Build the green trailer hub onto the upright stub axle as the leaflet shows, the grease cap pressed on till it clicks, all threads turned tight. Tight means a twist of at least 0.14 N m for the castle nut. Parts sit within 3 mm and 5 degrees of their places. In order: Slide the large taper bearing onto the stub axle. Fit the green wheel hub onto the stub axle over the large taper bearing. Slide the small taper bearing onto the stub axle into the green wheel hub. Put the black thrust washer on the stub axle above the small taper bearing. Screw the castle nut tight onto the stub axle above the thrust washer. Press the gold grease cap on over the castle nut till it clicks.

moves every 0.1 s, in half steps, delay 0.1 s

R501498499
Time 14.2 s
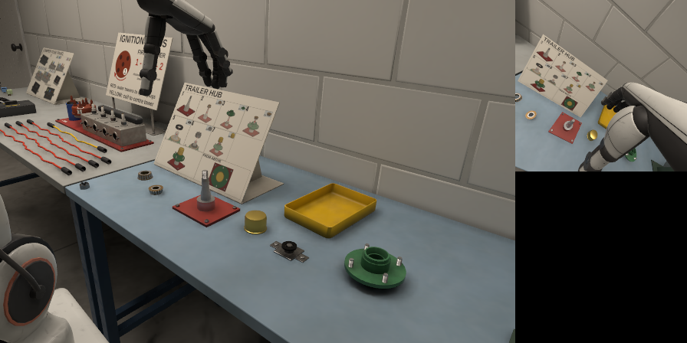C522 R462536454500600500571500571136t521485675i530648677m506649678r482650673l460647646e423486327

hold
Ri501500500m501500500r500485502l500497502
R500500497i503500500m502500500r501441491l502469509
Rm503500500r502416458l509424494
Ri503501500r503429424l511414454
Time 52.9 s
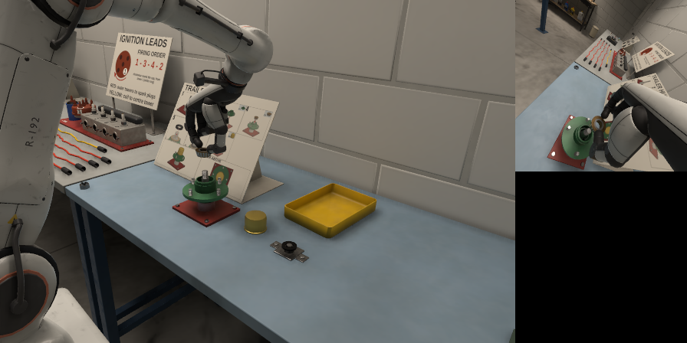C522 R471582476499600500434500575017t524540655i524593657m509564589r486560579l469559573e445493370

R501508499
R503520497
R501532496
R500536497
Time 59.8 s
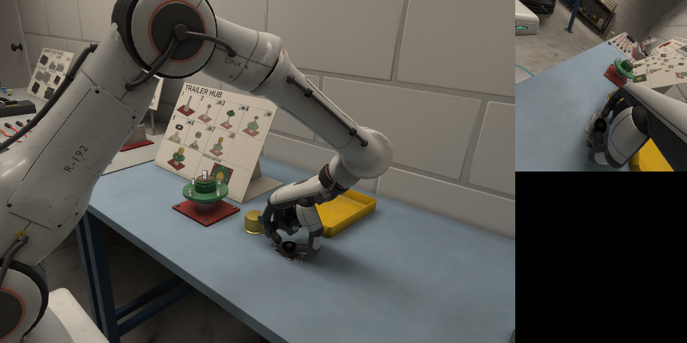C522 R523622430500600500423500564021t524537655i524597657m509561605r486557594l470555584e475506368

Rt500498500i501495500
Ri501495500
Ri500498500
Rt501503499i500499499m500500499r500500499
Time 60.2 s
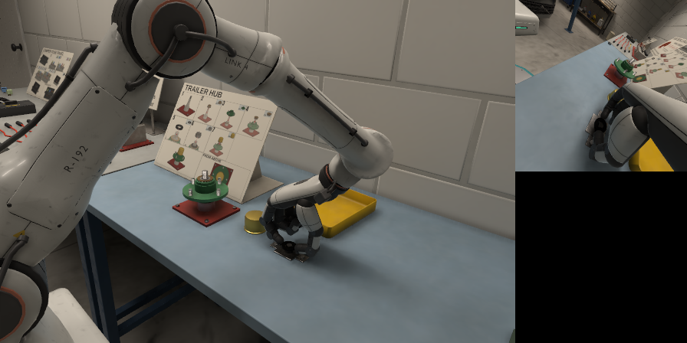C522 R523622430500600500423500564017t524538655i525591657m509561605r486557594l470555584e475506368

Rt501506498i500498498m500500496r500500496l501501497
Rt501507498i501494497m500500495l501501496
Rm500500495r500500496
Rt500506499i501493498m500500495r500500496l501501496
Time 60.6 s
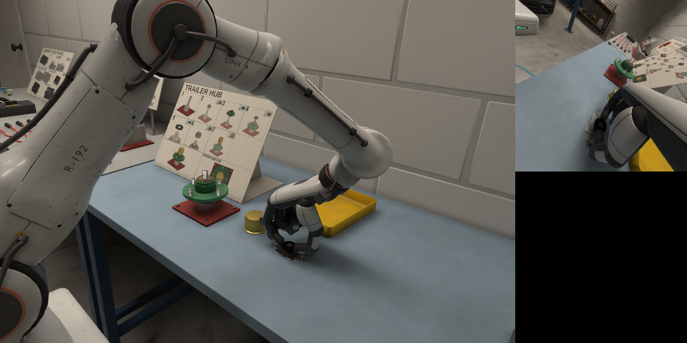C522 R523622430500600500423500564014t524540654i525590656m509561602r486557590l470556582e475506368

Rt500505499i501495499m500500496r500500496
Rt500502500i500498500m500500496r500501496l500501497
Rm500501497l500501497
Rr499502498l500500499
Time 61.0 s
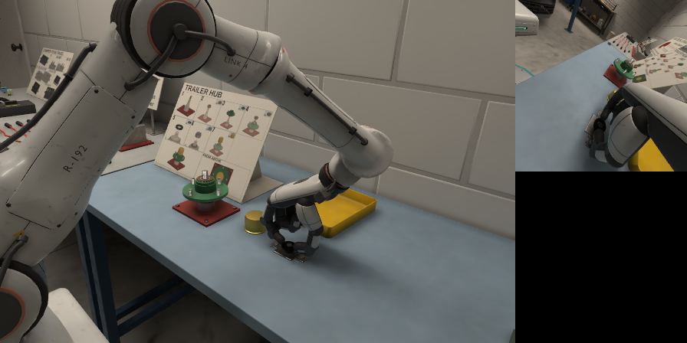C522 R523621430500600500423500564012t524541654i525588656m509561596r486557586l470557578e475506368

hold
R499500499m500500501r499501500
R499496499
R499494499t500504499i500496499r500500501
R499488499
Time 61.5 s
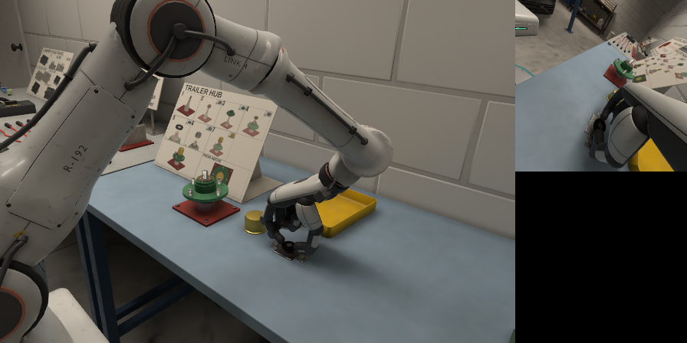C522 R522621430500600500423500564013t524541654i525588656m509562595r486559584l469557577e474506368

R499478499
R491464506
R476450521
R459444535
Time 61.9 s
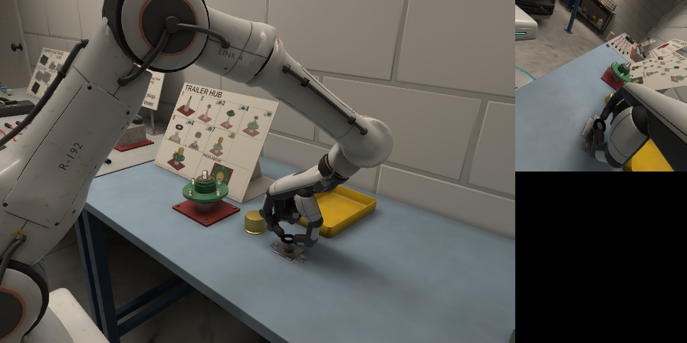C522 R521615431500600500423500564013t524541654i525588656m509562595r486559585l470557577e473504367

R448450544
R440454551
R439460555500502500500
R439462555
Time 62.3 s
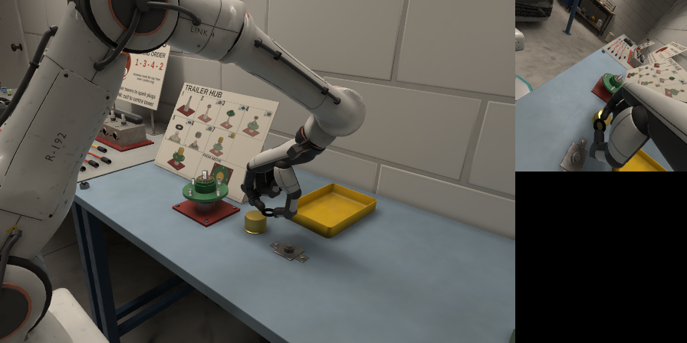C522 R510605441501600500423501564013t524541654i525588656m509562595r486559585l470557577e464499367

R436464555
R438464554
R436466555
R436466555
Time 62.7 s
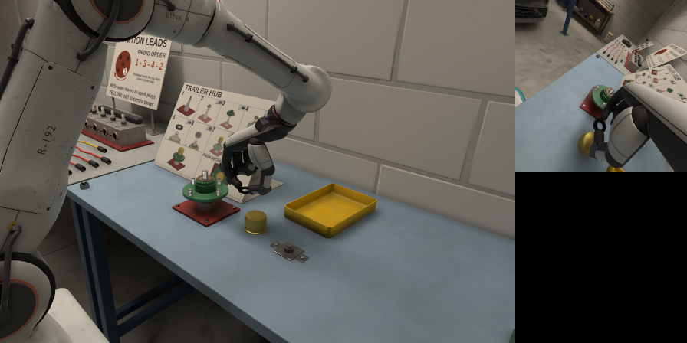C522 R496597454501600499424501565013t524541654i525588656m509562595r486559585l470557577e457497369

R438468554
R436466555
R438468554
R443472548
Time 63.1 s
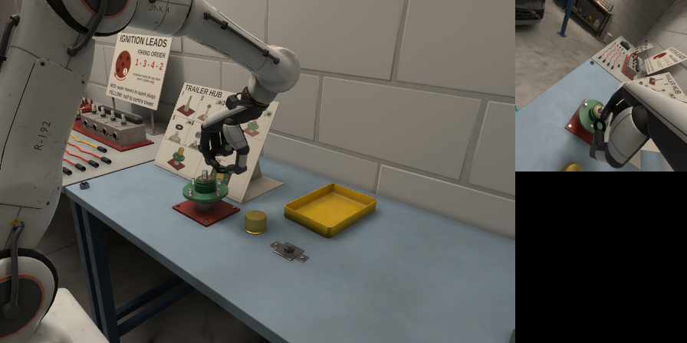C522 R481590467501600499424501565013t524541654i525588656m509562595r486559585l470557577e451495371

R450478541501502501500
R463486531
R476496518
R489500508503500500500
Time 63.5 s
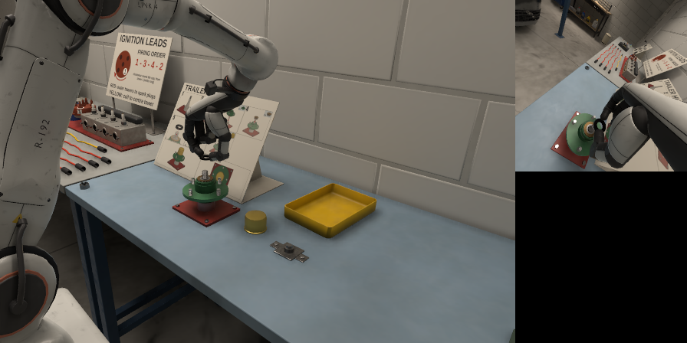C522 R471587476500600499424501565013t524541654i525588656m509562595r486559585l470557577e448496374

R497498500
hold
hold
R500498497
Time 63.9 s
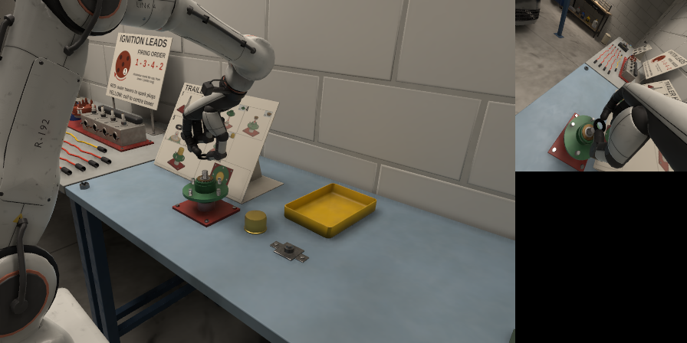C522 R470587476500600500424500565013t524541654i525588656m509562595r486559585l470557577e447495374

hold
hold
R501498496
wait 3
R500504497
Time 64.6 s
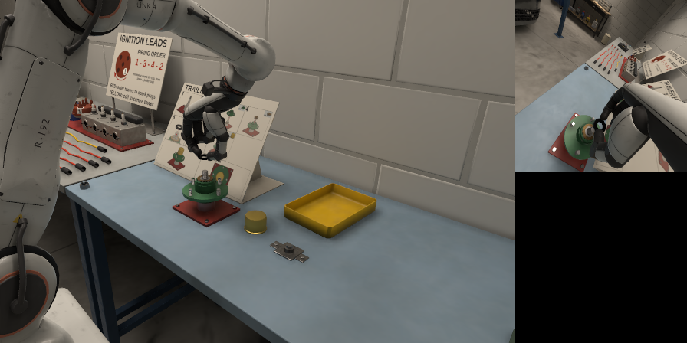C522 R471587476500600500424500565013t524541654i525588656m509562595r486559585l470557577e447495374

R500512497
R500524497
R500530497
R500528497
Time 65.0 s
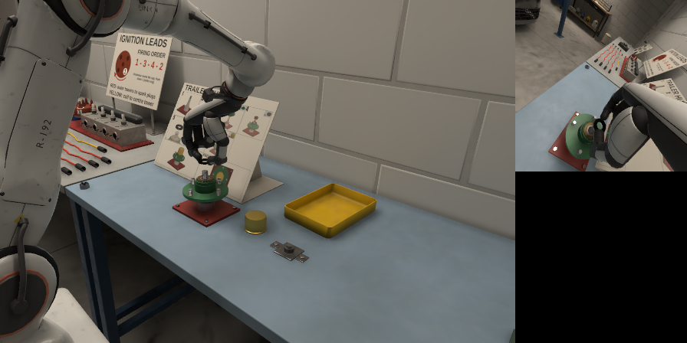C522 R471591476500600500424500565013t524541654i525588656m509562595r486559585l470557577e448496375

R499520499
R499518499
R499520496
R499520496
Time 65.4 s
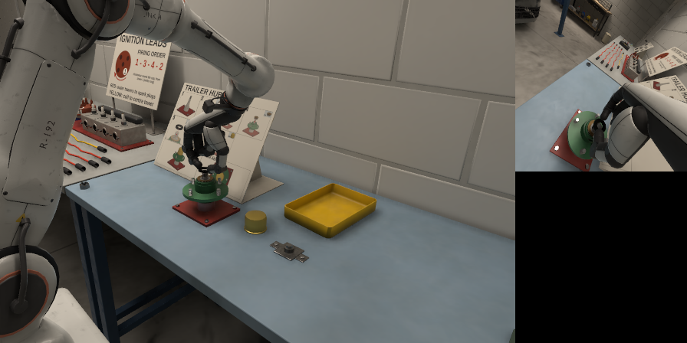C522 R471596476500600500424500565013t524541654i525588656m509562595r486559585l470557577e448497376

R500516497
R500512497
R500508497
hold
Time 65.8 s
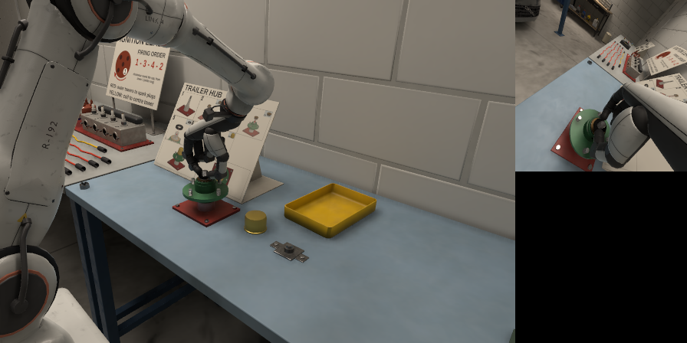C522 R471600476500600500424500565013t524541654i525588656m509562595r486559585l470557577e449498377

hold
hold
Rt500502500i500498500
R500496497t500499500i500499500
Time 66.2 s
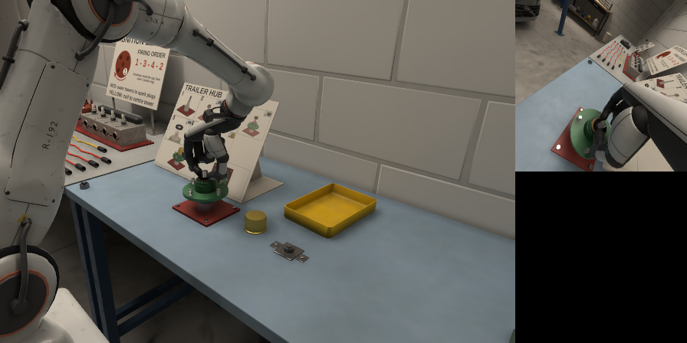C522 R471600476500600500424500565013t524541654i525588656m509562595r486559585l470557577e449498377

Ri500501500
R500494497t500498500i500502500
R500486497t500497500i500503500
R500474497t500495500i499507500m500500503r500499503l500499502
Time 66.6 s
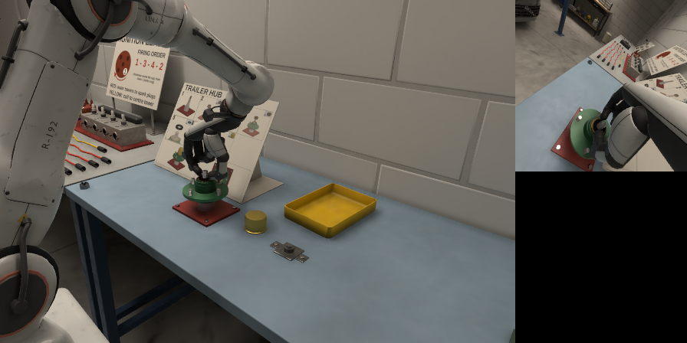C522 R471600476500600500424500565015t524540654i525589657m509562595r486559585l470557577e449498377

R500454497t500497500m500499506l501498504
R500438497m500500508l501498504
R500446497m500500506r500500503l501499504
R500462497m500500504r500500503
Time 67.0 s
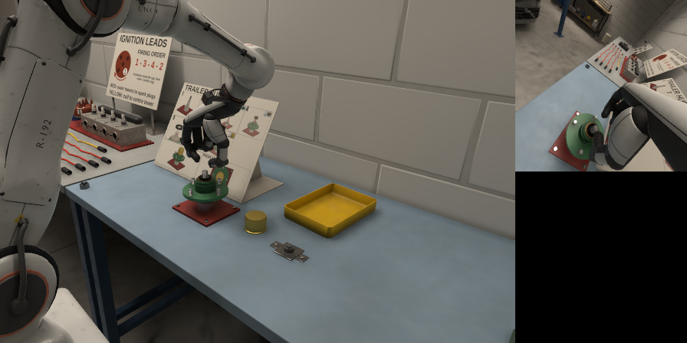C522 R471590476500600500424500565021t523536654i524596657m509562602r486558588l470555581e448496375

R500480497m500500502r500500503l500500502
Rr500500503l500500502
hold
Rr500499502
